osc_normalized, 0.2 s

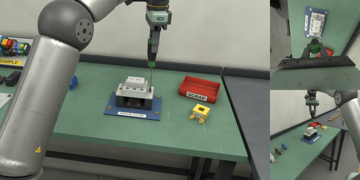R 576 -234 238, 0 0 -100, 97 25 0, 31. Camera -161 -262 535, 84 9 -54, 14 -99 4

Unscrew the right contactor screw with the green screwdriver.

[-0.008, 0.007, 0.000, 0.000, 0.003, 0.703, 0.60]
